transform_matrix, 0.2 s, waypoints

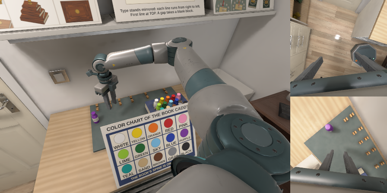R 622 -296 153, -1 0 -100, 34 -94 -1, 40. L 436 546 332, 0 0 -100, 0 -100 0, 128. Base. Head -45 42. Camera 114 -58 690, 52 -53 -67, -71 -71 0
right matrix: 0.939 0.343 -0.009 0.622 0.343 -0.939 0.003 -0.296 -0.007 -0.006 -1.000 0.153; gripper: 0.040
left matrix: 1.000 0.000 -0.002 0.436 0.000 -1.000 0.000 0.546 -0.002 0.000 -1.000 0.332; gripper: 0.128
base: 0.000 0.000 0.000
head: -0.786 0.732

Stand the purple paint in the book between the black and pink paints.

right matrix: 0.939 0.343 0.000 0.663 0.343 -0.939 0.006 -0.243 0.002 -0.005 -1.000 0.148
left matrix: 1.000 0.000 -0.002 0.436 0.000 -1.000 -0.001 0.546 -0.002 0.001 -1.000 0.332
